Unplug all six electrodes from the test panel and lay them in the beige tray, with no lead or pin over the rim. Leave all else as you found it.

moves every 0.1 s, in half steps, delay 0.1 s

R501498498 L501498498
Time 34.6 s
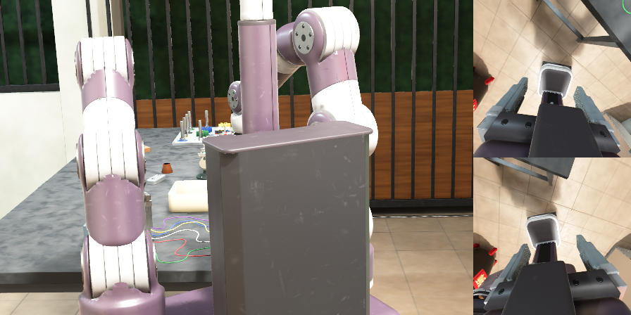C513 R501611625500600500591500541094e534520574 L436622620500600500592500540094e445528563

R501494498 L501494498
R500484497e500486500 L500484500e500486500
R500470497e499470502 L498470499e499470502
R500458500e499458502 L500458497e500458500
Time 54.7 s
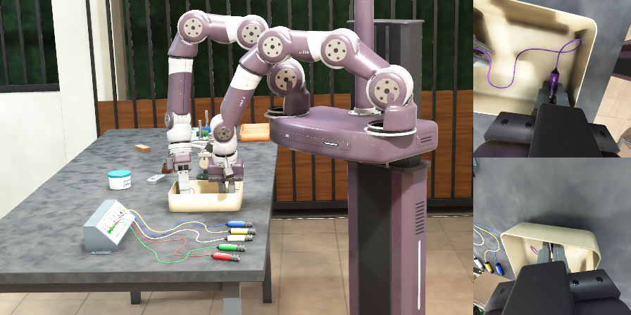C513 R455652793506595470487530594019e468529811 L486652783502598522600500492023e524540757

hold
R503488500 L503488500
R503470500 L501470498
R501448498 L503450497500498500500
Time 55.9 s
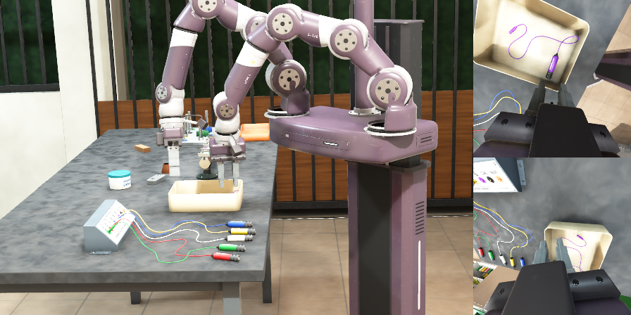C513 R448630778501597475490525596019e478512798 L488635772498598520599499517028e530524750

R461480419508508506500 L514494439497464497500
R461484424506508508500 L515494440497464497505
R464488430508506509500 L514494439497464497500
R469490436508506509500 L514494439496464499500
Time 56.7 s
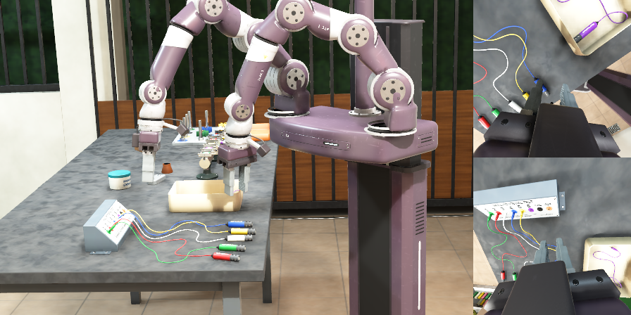C513 R434627752489599487498513599019e479514781 L492634748492599514577497563037e533519739

R479506459507506514500 L511498445497464497500
R477510458507506516500 L513498449496464499500
R477514458508506519500 L512500453496464499500
R477514458508506519500 L511506458497464497500
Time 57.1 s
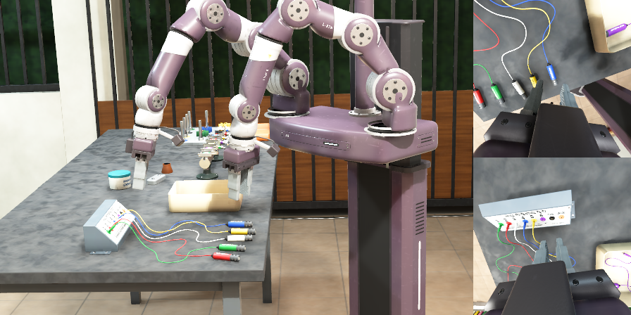C513 R429629743479598493501507600019e479519774 L494633736490599509557498582037e534517733

R479516462508506519500 L512514460497464497500
R481516466508506519500 L510522462497464497500
R483514470506506518500 L511526465497464497500
R486510479503504515500 L508526471497468497500
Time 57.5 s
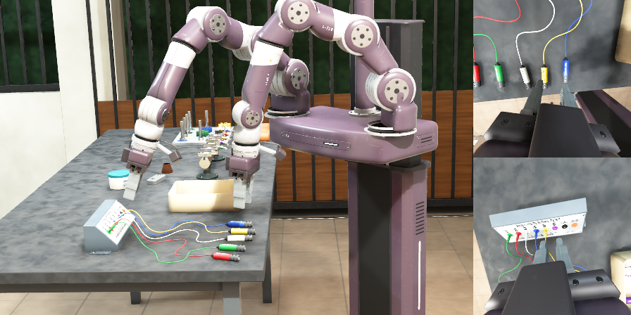C513 R424633735466594500505502600019e479525765 L496637728491599505533498594037e533518729

R490508484503502513500 L508522478496474499500
R496504492 L506514487497484500500
R500500497502500504500
hold
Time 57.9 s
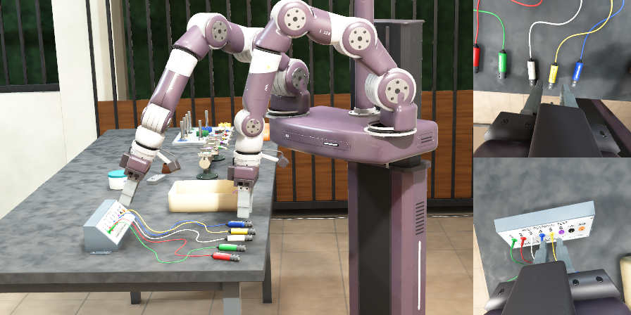C513 R422635732460592502507500600019e480529762 L497642723491600502517500599037e531521727

L503498500
hold
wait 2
R503498503
hold
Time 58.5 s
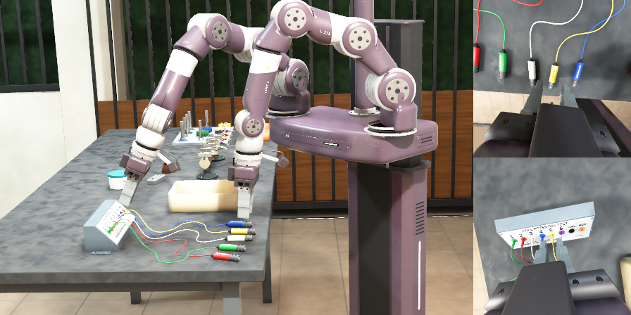C513 R422635732459591503507500600019e480529761 L497642723491600502517500599037e531521726

hold
hold
R499514502 L499518502
R493530502500502500500 L495536503498498499500
R487538503 L496544502
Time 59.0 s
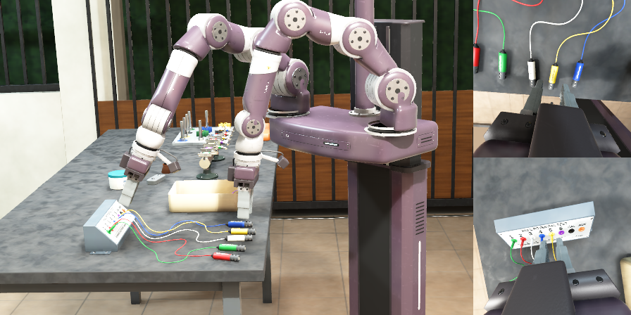C513 R422636732459591503507500600019e479530761 L497643724491600502517500599037e530523726

R487538503 L500542500500500500500
R493530502 L503532500
R497520500 L504522501500500500491
R500510500 L502510501
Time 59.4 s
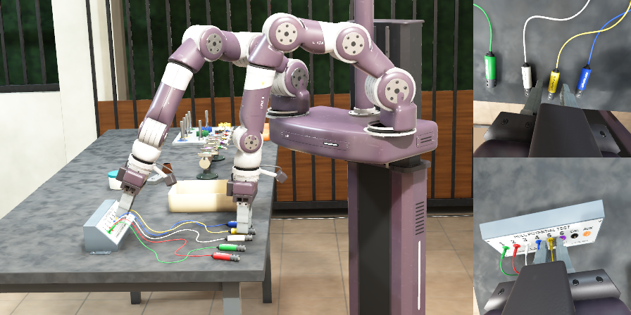C513 R419644732460591503508500600019e476537760 L496652724492600501517500599037e526530726

L502504501
R502500501
hold
R503498500500500500481 L503498500499500502480
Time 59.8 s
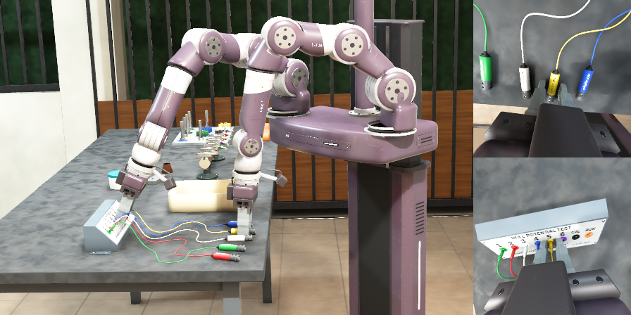C513 R419646732459591503507500600019e476539760 L496654724492600501516500599028e525532726

hold
hold
hold
L502498501
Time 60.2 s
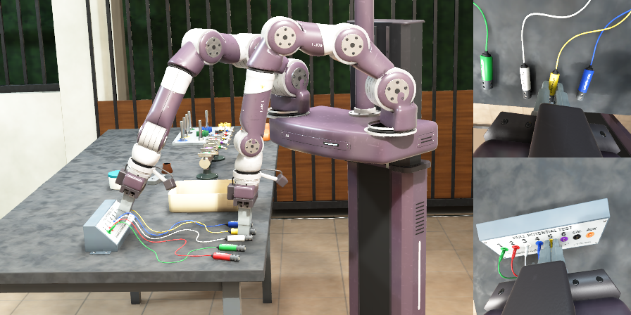C513 R419646732459591503507500600005e476539760 L496654724492600501516501599015e525532726

R502498504
hold
hold
R506494505 L502488501
R512488504 L502476501
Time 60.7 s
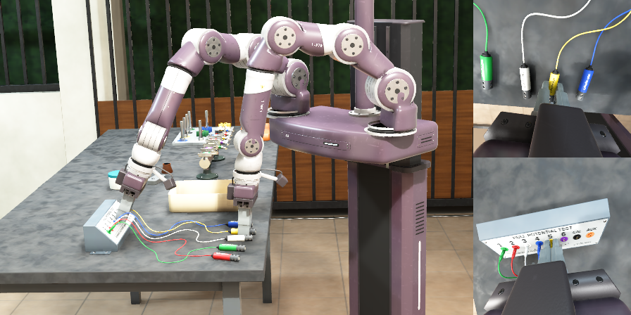C513 R419646732459591503507500600005e476539760 L496654724492600501516501599015e525532726

R523476503 L502464504500504500500
R533464504 L500450510502510501500
R537446512498498496500 L498432519502518501500
R532434521495496493500 L491418524503528500500
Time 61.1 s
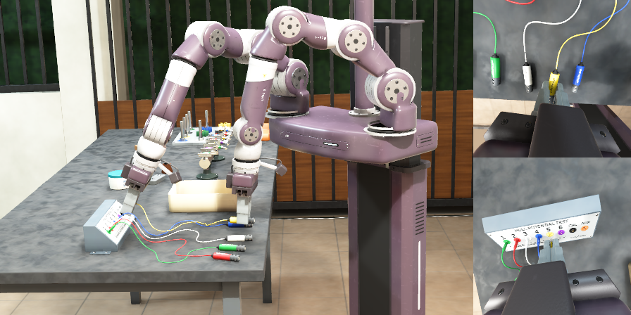C513 R423640732459591503507500600005e478534760 L496645725491600502522500598015e528526727

R527426533495496491500 L489414530503534500500
R527422540495494488500 L487414535503536500500
R526422547493494486500 L488420537502538501500
R526426550493494486500 L488426537503538503500
